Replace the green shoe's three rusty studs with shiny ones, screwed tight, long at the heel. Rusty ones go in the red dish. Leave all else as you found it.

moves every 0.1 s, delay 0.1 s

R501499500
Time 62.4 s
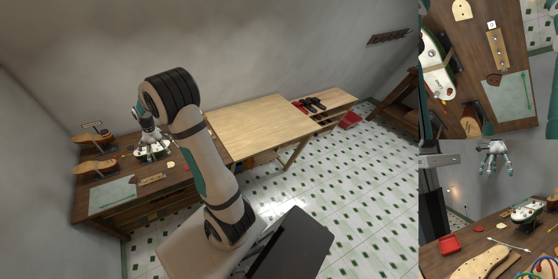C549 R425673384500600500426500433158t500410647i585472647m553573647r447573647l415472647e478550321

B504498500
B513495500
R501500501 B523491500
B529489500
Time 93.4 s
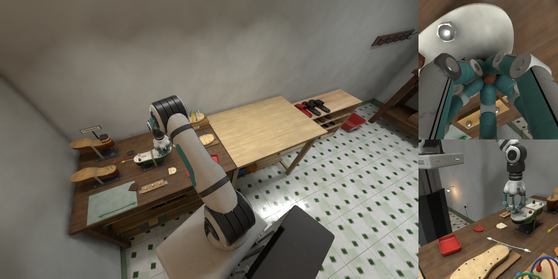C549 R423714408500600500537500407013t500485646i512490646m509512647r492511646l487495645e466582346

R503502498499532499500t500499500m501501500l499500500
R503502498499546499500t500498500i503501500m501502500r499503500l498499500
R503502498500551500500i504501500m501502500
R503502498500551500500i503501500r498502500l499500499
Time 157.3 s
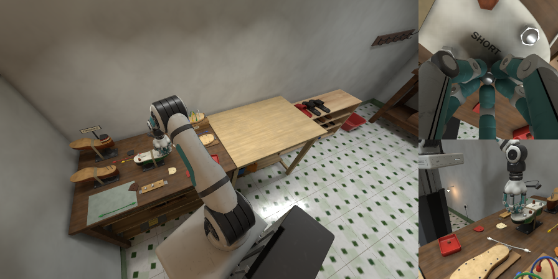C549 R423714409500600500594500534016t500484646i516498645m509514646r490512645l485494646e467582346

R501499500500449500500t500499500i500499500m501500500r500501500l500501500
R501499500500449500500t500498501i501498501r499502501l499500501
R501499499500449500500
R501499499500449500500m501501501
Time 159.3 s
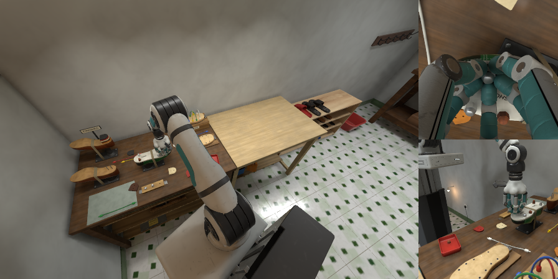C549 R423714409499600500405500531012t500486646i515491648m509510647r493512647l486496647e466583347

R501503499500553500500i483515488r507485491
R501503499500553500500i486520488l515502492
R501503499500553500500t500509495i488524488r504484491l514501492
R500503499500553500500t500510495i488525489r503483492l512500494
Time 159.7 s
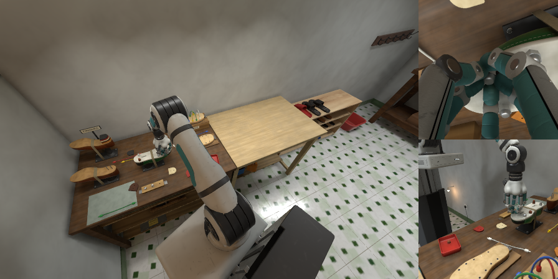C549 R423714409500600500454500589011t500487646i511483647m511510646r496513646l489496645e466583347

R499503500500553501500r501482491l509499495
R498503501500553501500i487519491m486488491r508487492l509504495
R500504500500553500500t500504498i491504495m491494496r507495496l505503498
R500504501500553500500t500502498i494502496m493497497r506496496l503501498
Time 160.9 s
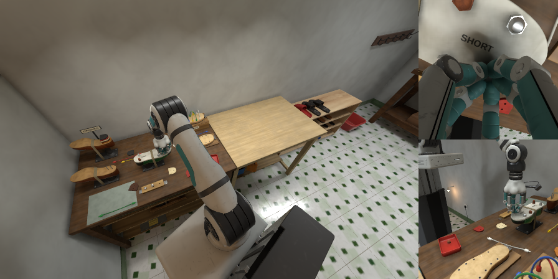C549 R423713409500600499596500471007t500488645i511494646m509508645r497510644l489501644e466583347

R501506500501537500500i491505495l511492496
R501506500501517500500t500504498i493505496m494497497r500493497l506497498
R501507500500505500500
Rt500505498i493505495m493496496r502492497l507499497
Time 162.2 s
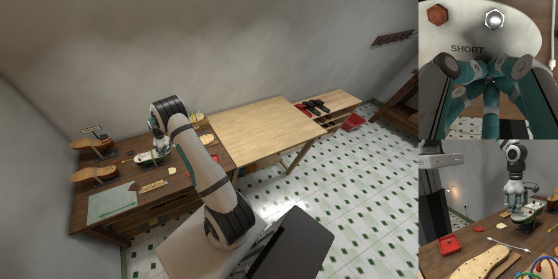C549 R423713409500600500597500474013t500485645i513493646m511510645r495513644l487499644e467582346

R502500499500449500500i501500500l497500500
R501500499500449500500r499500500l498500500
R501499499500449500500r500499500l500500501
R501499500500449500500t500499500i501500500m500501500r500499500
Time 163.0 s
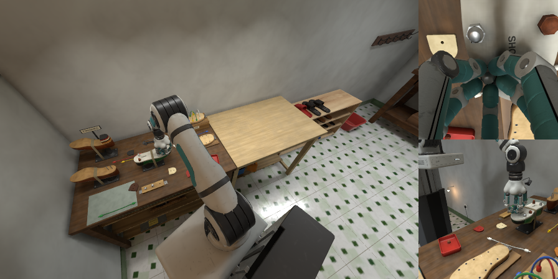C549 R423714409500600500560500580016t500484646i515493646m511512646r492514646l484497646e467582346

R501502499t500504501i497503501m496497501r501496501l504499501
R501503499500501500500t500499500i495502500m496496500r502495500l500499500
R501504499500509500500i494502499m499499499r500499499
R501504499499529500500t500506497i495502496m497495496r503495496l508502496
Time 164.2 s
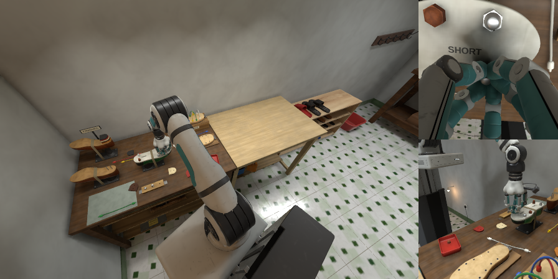C549 R423714409500600500581500442006t500487646i509494645m508504644r500511644l488505644e466583347

R499503499500513500500t501512494i491512493m486499495r495485495
Rt501513493i491514492m484498494r495484494l518484493
Rm489492492r502486492l516483493
R500504499t500511494i490506494m491493494r504489494l513488495
Rt500504498i496502498m496497498r501495498l504497499
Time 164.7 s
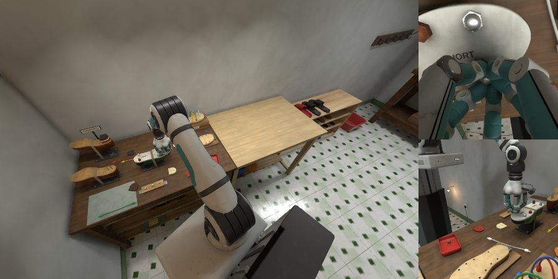C549 R423714409500600500575500434008t500486647i509493645m509504644r500511644l488506644e466583347

R500503499t500499500i499500500m499500500r499500500l499500500
R500501499i500501500m500501500r499500500
R500499499i500501499r499500499l498499500
R499490499t500500499i501501499m500501499r498500500
R497480500t500498499i502500499m500502499r497501500l497498500
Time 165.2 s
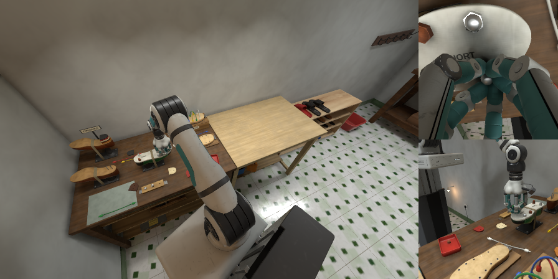C549 R423713409500600500575500433012t500484647i511493646m511506645r500514645l486506644e467582346

R489474505500500500500t500496499i505500500m502506500r494503500l495494501
R479473511499498500500i506501501m501507502r494503501l496492502
R473479514500497500500t500498500i506501501m501507502r493502501l497492502
R473488514500498500500i504501501r494501501l498494501
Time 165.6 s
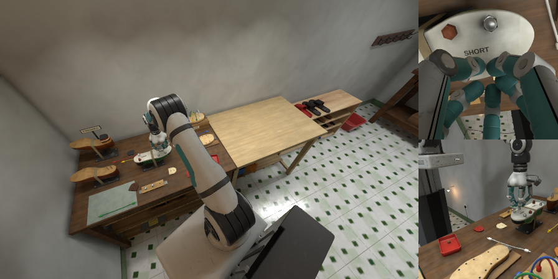C549 R416702412500600500576500435019t500480646i516493646m512512645r494516645l482499646e465582345

R478493511500498500500m500503501r496500501
R484495509
R492497505l500499500
R498499501m500501500
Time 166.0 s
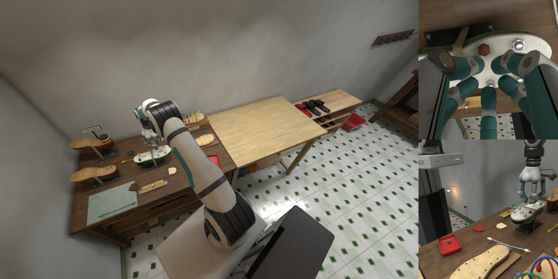C549 R407700417500600500577500437023t500480647i518494646m512515647r489516646l481495646e462589346

hold
hold
R501509500t500501500r500499500
R501519500t500503499i497501499m498497499r502497499l503500499
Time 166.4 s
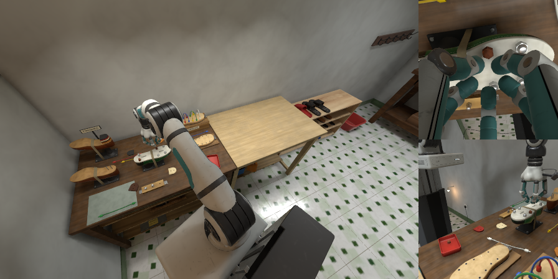C549 R406701417500600500577500437023t500480647i518494646m512516647r489516646l481494646e461590346

R501524500t500506497i492503496m495492496r505493496l508502496
R501522500t500501500i500501500m499499500r500499500l501500500
R501519500t500498501i502499501m501502501r499502501
R501514499t500498501i503499502m501502502r498502502
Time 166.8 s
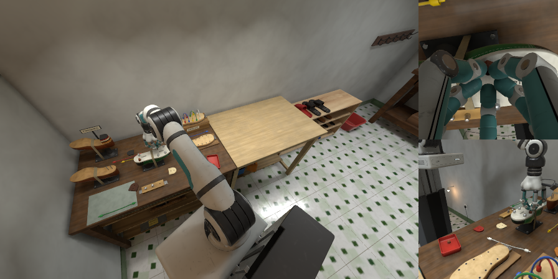C549 R406712417500600500577500437017t500483646i516495645m510513646r490513645l484495645e460596348

R501508499500499501500t500503501i498500501m498498501r501498501l502501501
R501503500i497501501r502497501l503501501
R502500500t500504500i496501500m499498500r503497500
R501501500t500505500i496502500m501500500r502498500l504501500
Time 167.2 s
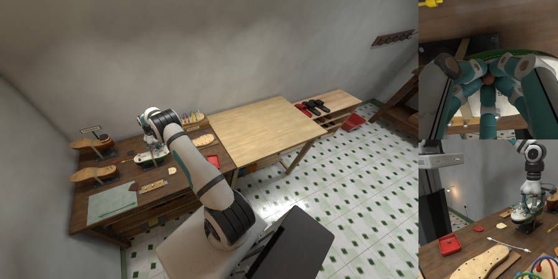C549 R406714417500600500578500437014t500485647i514495647m509512647r491512647l485495647e460598349

R501502500500499500500t500501500i497501500r500500499l505502500
R501503500500495500500t500503498i495502497m497495497r504495497l505502497
R501503499500478500500t500510493i485504490m489485490r510485490l515505490
R502503499500460500500t500517489i476507483m484477482r516478482l523507483
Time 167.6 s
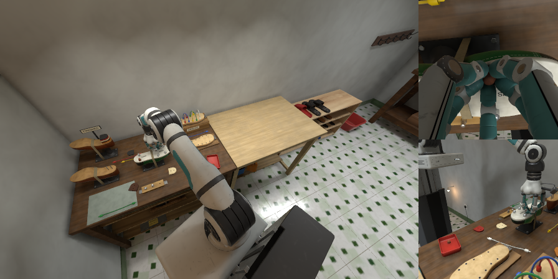C549 R406714418500600500586500450012t500487646i513497646m508512646r491511646l488495646e460598349

R502503499500451500500t500518488i474507481m483476480r519477480l525509481
R502502499500448500500i475505482m486477481r521480480l523513481
R502503498500448500500i478502485m489477483r523481480l522516481
R502505498500448500500t500514491i480503486m491481485r517484484l521512484
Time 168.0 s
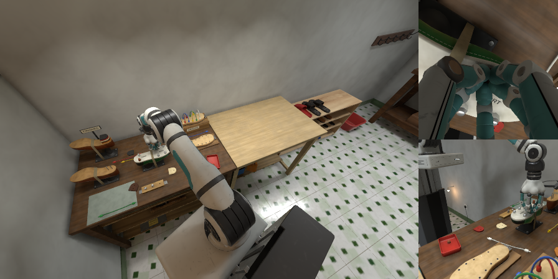C549 R406713418500600500597500523005t500490644i509500644m503510644r490506645l490493645e460598349

R502505498500448500500i479503484m490480484r518483483l522511483
R502506499500449500500t500515490i478505483m488480483r517482482l523510482
R502506499500449500500
R502506499500449500500
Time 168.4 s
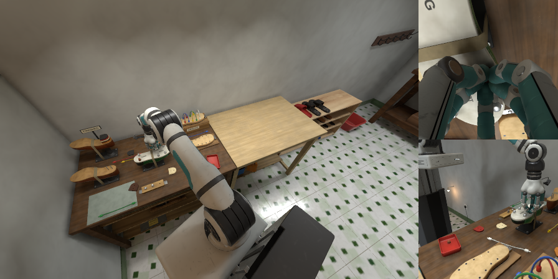C549 R406713418500600500553500585004t500490644i509499644m504509644r491507645l490494645e459598349

R502506499500449500500
R502506499500448500500
R502506500500448500500
R502506500500449500500
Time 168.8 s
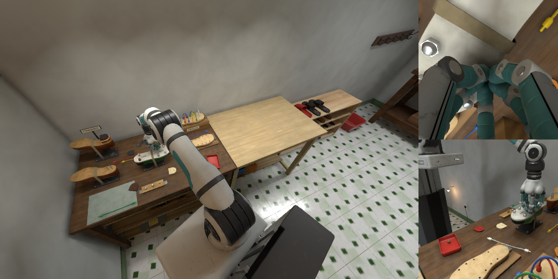C549 R405713418500600500478500598004t500490644i509499644m504509644r491507645l490494645e459598349

R502506500500449501500
R502506500500448501500
R502506501500449500500
R502506501500449500500
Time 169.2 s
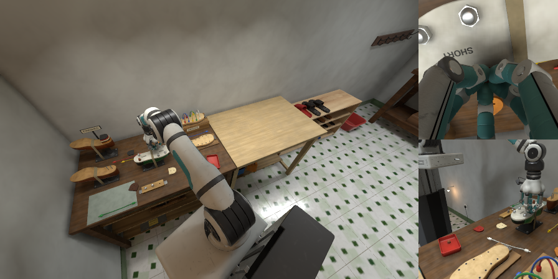C549 R406713418500600500416500555004t500490644i509499644m504509644r491507645l490494645e459598349

R502506501500448500500
R501506501500449500500
R501506501500449500500
R501506501500448500500
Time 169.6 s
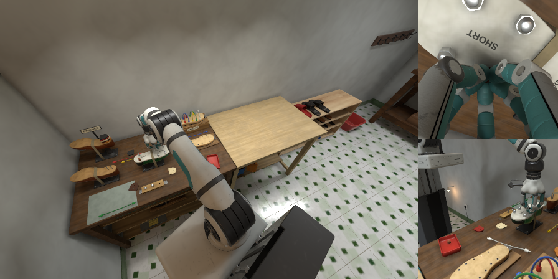C549 R406713418500600500402500480004t500490644i509499644m504509644r491507645l490494645e459598349

R501506501500448500500
R501506501500449500500
R500506501500449500500
R500506501500449500500
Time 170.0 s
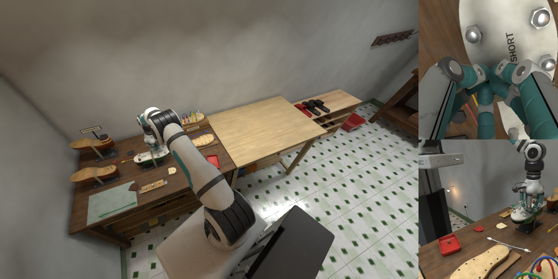C549 R406713418500600500444500417004t500490644i509499644m504509644r491507645l490494645e459598349

R500506500500449500500
R500506500500449500500
R500506500500448500500
R500506500500453500500
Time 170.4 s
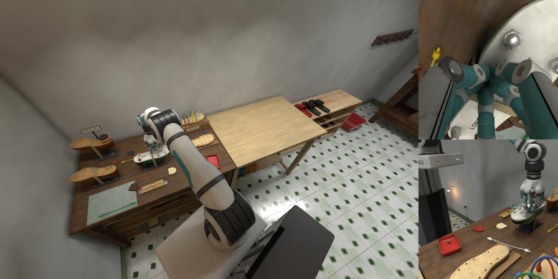C549 R406713418500600500519500402004t500491644i509499644m504509644r491507645l490494645e459598349

R500506499500473500500
R500506499500491500500
hold
hold
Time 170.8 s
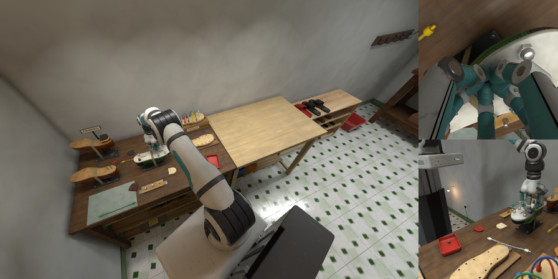C549 R406713418500600500542500409004t500491644i509499644m504509644r491507645l490494645e459598349

R500504499t500511493i484503489m492486489r513487488l517508488
R500502499t500503498i495501497m497496497r504496497l505502497
R500500499500501500500t500499500i501500500m500501500r500501500l499500500
R500498499500504500500r499501500
R500498498500522500500t500499500i501500500m501500500l499499500
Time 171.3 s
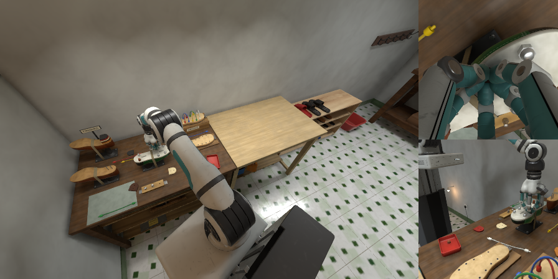C549 R406713418500600499540500409007t500489644i510499644m504511645r491508645l488495645e460598349

R501498498500541500500t500499500i501499500r499501500
R501498499500549500500t500497500i503499500m501502500r498503500l498498500
R501499499500551500500t500492500i509496500m505507500r496507500l494498500
R501499499500551500500t500490501i512494501m508508501r496509501l492498500
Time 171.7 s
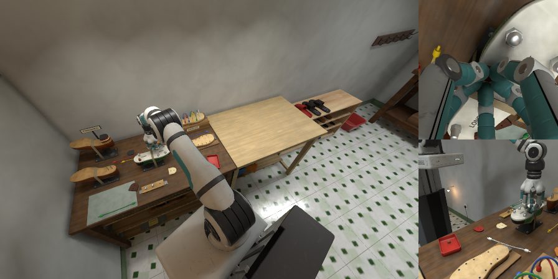C549 R406712417500600499481499402011t500487644i513498644m506512645r489510645l486493646e460597348

R501499500500550500500t500492502i509495502l493499501
R501499500500550500500t500495502m504504502l495500501
R502499500500551500500i501499501m502502501r500503501
R502499500500551500500
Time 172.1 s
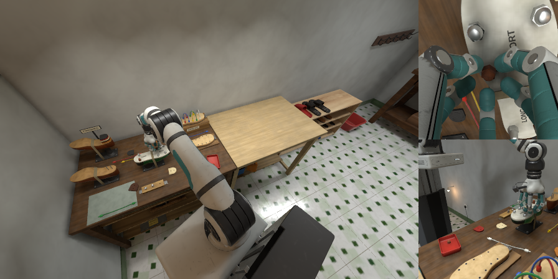C549 R406713417500600500417499444029t500477646i523493646m513519646r486518646l479492646e460597348

R501499499500551500500t500499500l499500500
R501500499500550500500
R501499500500550500500
R501499500500551500500
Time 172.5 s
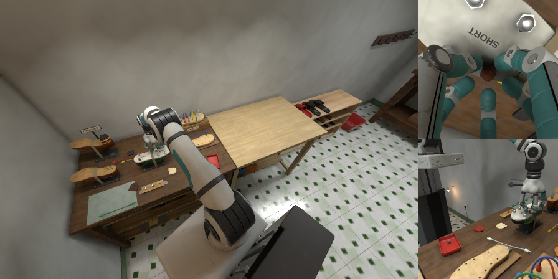C549 R406713417500600500402500518031t500476646i523493646m514520646r486519647l478492646e460597348

R501499499500551500500
R501500499500550500500
R501499500500550500500
R502499500500551500500
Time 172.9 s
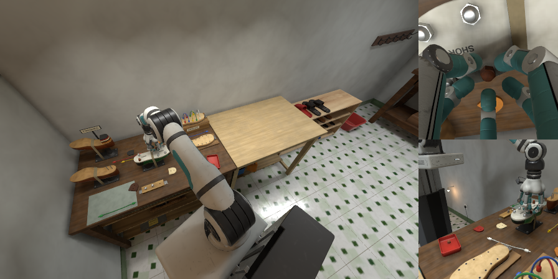C549 R406713417500600500442500582031t500476646i523493646m514520646r486519647l478492646e460597348

R502499500500551501500
R501499499500551501500
R501499499500551500500
R501499499500550500500
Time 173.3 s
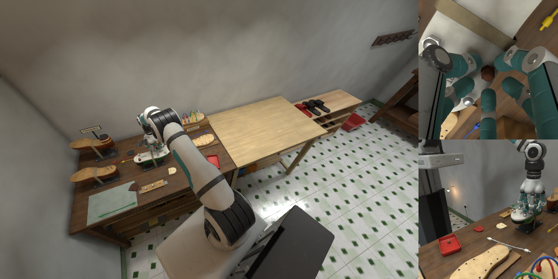C549 R406713417500600500517500599031t500476646i523493646m514520646r486519647l478492646e460597348

R501499500500550500500
R501499500500551500500
R501499499500551500500
R501499499500550501500
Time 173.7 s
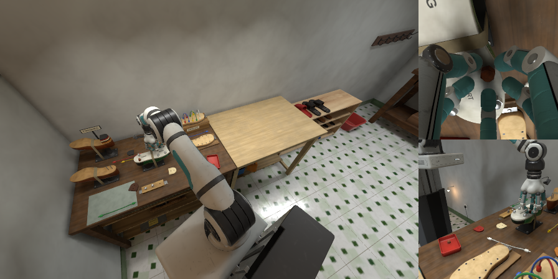C549 R406713417500600500581500558031t500476646i523493646m514520646r486519647l478492646e460597348

R501499500500550501500
R502499500500551500500
R502499499500551500500
R501499499500550500500
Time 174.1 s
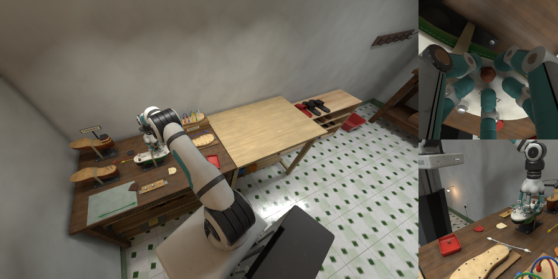C549 R406713417500600500599500485031t500476646i523493646m514520646r486519647l478492646e460597348

R501499500500545500500
R501499500500527500500
R501499500500509500500
hold
